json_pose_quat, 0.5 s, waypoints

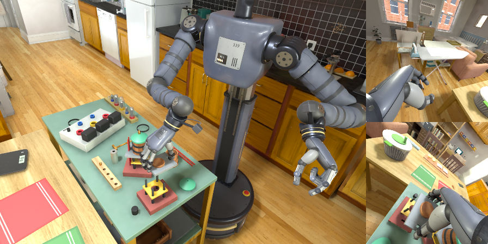R 579 18 922, -1 0 -100, 97 -25 -1, 91, tips 16 -8 124, 21 98 125, 4 98 125, -13 98 122, -27 92 108. L 499 461 1055, 72 -15 -68, -21 -98 0, 15, tips 15 -26 124, 15 -68 125, 6 -44 74, -10 -40 66, -22 -40 60. Base. Camera 1061 444 1547, -67 -47 -57, -60 80 6
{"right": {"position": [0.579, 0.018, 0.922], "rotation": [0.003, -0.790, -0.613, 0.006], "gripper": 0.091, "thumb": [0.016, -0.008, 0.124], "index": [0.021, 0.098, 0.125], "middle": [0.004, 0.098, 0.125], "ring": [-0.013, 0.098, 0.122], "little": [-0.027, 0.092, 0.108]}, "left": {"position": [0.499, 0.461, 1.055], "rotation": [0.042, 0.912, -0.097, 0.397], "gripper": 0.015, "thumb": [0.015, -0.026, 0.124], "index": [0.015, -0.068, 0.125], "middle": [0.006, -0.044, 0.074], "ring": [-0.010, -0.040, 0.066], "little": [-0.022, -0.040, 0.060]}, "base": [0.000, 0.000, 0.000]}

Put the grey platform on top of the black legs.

{"right": {"position": [0.604, 0.021, 0.873], "rotation": [0.002, -0.800, -0.600, 0.003], "gripper": 0.077, "thumb": [0.015, 0.006, 0.127], "index": [0.021, 0.090, 0.126], "middle": [0.004, 0.094, 0.125], "ring": [-0.013, 0.097, 0.122], "little": [-0.027, 0.094, 0.108]}, "left": {"position": [0.498, 0.460, 1.056], "rotation": [0.043, 0.911, -0.100, 0.397], "thumb": [0.015, -0.027, 0.124], "middle": [0.006, -0.044, 0.076], "little": [-0.021, -0.040, 0.060]}}
